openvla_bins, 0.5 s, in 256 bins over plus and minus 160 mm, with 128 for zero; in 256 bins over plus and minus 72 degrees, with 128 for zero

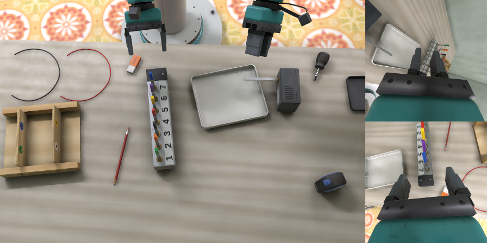R -96 -200 1125, 11 96 24, -99 12 -5, 80. L 185 -177 1024, -17 94 28, -68 10 -73, 24. Camera 1140, -3 -33 -94

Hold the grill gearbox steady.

138 142 140 130 131 130 217 116 160 125 129 157 146 64
